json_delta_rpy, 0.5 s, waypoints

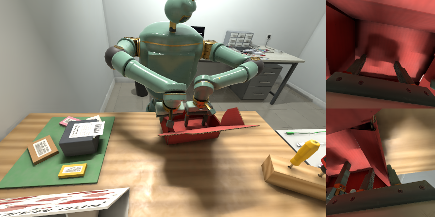R 527 -59 55, -41 -4 -91, 12 -99 0, 36. L 520 88 15, 1 0 -100, 5 -100 0, 79. Base. Camera 1044 -144 498, -80 11 -59, 9 99 5

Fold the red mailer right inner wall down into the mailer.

{"right": {"position": {"x": 1.2, "y": -11.0, "z": -9.0}, "rotation": {"roll": 0.2, "pitch": 0.7, "yaw": -0.1}, "grip": 0.16}, "left": {"position": {"x": -0.8, "y": 0.3, "z": -12.4}, "rotation": {"roll": 0.7, "pitch": 0.4, "yaw": -0.2}, "grip": 0.73}, "base": {"forward": -0.1, "left": 0.2, "turn_left": 0.1}}
